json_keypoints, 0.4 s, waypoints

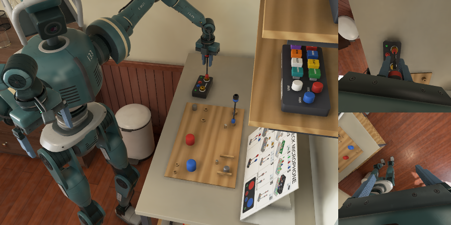R 321 -264 534, 0 0 -100, 0 -100 0, 110. L 210 684 143, 0 1 -100, 99 12 0, 23. Base. Camera 931 -518 1152, -46 55 -69, 80 59 -6
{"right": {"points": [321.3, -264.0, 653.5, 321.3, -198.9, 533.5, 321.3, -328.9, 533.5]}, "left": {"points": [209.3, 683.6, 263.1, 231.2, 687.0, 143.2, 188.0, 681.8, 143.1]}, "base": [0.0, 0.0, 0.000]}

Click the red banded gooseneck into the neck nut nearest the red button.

{"right": {"points": [321.0, -264.6, 653.5, 321.1, -199.6, 533.5, 321.1, -329.6, 533.5]}, "left": {"points": [209.0, 682.5, 264.2, 239.0, 686.0, 144.2, 179.0, 678.8, 144.3]}, "base": [0.0, -0.1, 0.000]}
